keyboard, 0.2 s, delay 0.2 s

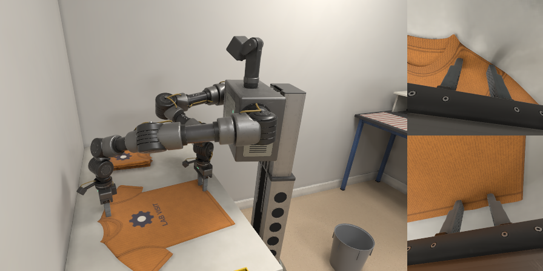R 11 716 1056, 0 100 0, -43 0 90, 44. L -387 716 864, 0 100 0, -44 0 90, 44. Base. Camera 730, 1 39 92, 100 -2 0

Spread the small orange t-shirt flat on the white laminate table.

R> x4 L> x5
